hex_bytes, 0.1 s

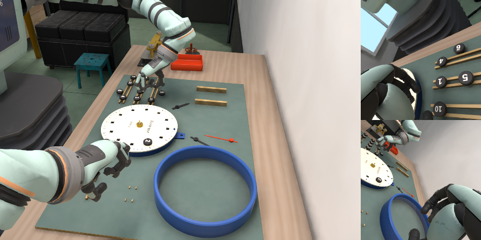R -96 348 302, 18 95 25, 55 -31 78, 17, tips 14 18 90, 14 60 92, 5 37 62. L -81 464 768, -1 100 -1, 84 1 55, 21, tips 13 -16 90, 14 -63 91, 5 -37 62. Base. Camera 520, 2 60 80, 100 -3 0

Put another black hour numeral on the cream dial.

800800800800800800C988008008008008008008008008007FE802864800800800BD6800800800800800800800800800800800800
